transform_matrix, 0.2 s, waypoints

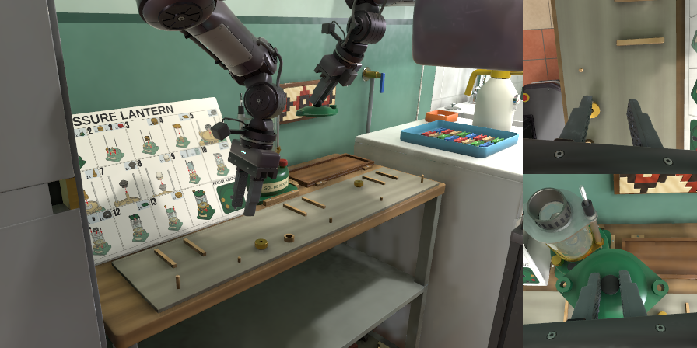R 472 -62 262, 58 5 -81, 9 -100 0, 21. L 357 272 100, 6 22 -97, 99 -16 2, 39. Base. Camera -243 740 433, 72 -61 -33, -65 -76 0
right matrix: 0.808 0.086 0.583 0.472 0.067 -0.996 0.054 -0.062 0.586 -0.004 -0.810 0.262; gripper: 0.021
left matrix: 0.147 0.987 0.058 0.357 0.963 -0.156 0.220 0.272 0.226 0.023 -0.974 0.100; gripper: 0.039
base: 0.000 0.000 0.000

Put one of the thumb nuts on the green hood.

right matrix: 0.808 0.086 0.583 0.488 0.067 -0.996 0.054 -0.013 0.585 -0.005 -0.811 0.294; gripper: 0.014
left matrix: -0.129 0.992 -0.002 0.349 0.974 0.127 0.186 0.263 0.185 0.022 -0.983 0.084
